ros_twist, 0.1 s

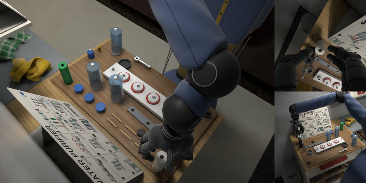R 848 189 148, 0 0 -100, 42 -91 0, 45, tips 0 -35 177, 15 33 178, -15 33 178. Camera 1069 230 760, -48 -32 -82, -60 80 4

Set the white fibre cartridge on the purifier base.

twist: {linear: {x: -0.017, y: 0.007, z: -0.042}, angular: {x: 0.00, y: 0.01, z: -0.08}}
gripper: {position: 0.045}
thumb: {thumb_x: 0.000, thumb_y: 0.000, thumb_z: 0.000}
index: {index_x: 0.000, index_y: 0.000, index_z: 0.000}
middle: {middle_x: 0.000, middle_y: 0.000, middle_z: 0.000}
